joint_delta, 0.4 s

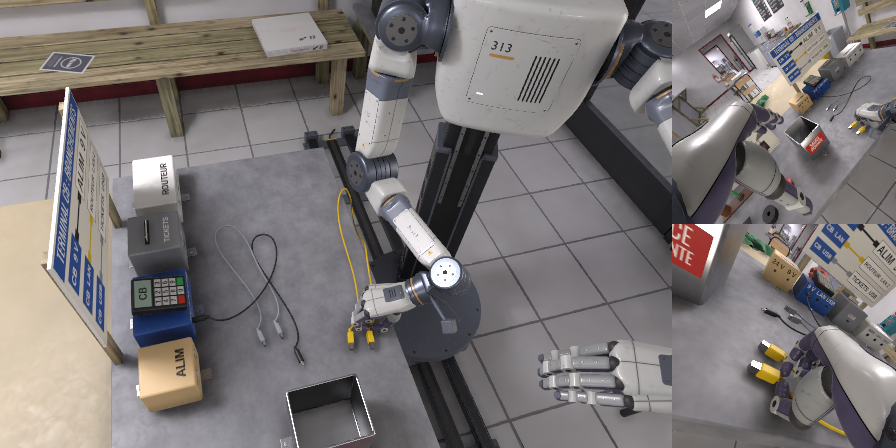R joints 8 4 -38 88 -47 -106 105, 460 -190 824, 17 -29 -94, 25 -91 32, 1, tips 17 32 106, 19 52 108, 7 44 74, -10 40 66, -22 39 60. L joints 74 20 -46 49 107 -90 -62, 651 93 1180, -11 -33 -94, -2 94 -33, 96, tips 15 12 123, 21 -106 124, 4 -106 125, -13 -107 122, -28 -104 102. Torso joints 818. Base. Camera 956 -214 1774, -63 -7 -77, -18 98 6

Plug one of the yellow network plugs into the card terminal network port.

R501499498490498502504499t502509496i502490494m500500498r500500498l501500498 L501498500495500499498500 B500500500
